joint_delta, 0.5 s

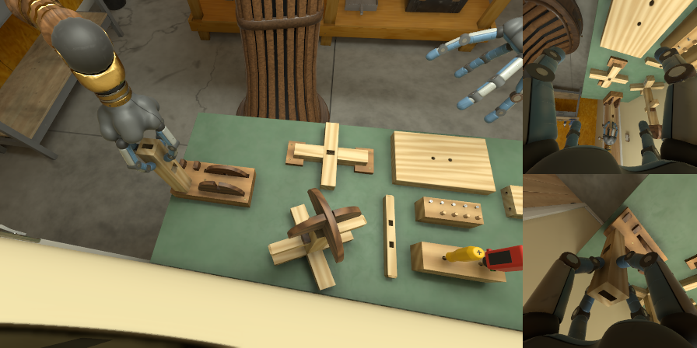R joints 63 71 -89 109 64 -91 -35, 681 -338 258, 17 -3 -98, 17 98 0, 38, tips 0 -27 178, 29 0 178, 0 31 178, -29 0 179. L joints 94 61 -86 108 -84 89 67, 533 442 268, 10 -57 -82, 60 69 -41, 195, tips 0 110 179, 110 0 179, 0 -110 179, -110 0 179. Torso joints 469. Base. Camera 990 -24 802, -41 -7 -91, 1 100 -8

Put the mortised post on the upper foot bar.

R494523538513533469507485t500524485i465500478m499464478r536499477 B500500500
